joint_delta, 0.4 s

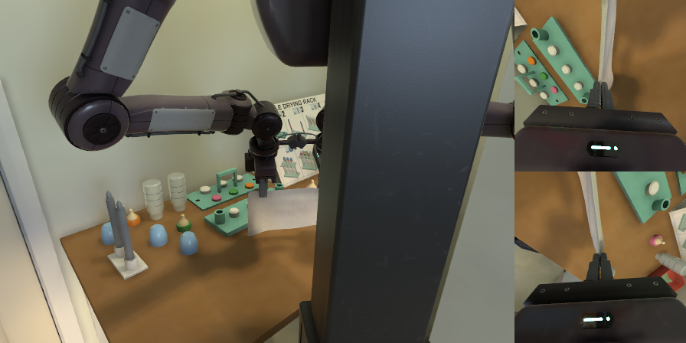R joints -3 25 -53 107 -2 -77 -33, 326 -44 153, 24 1 -97, 97 3 24, 2. L joints -4 35 -45 112 -31 -72 -5, 321 112 153, 24 1 -97, -97 -3 -24, 2. Torso joints 944. Base. Camera -442 162 556, 91 -4 -41, -5 -100 -1

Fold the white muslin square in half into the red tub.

R500501499500501500501498 L500500499500500500500498 B500500367
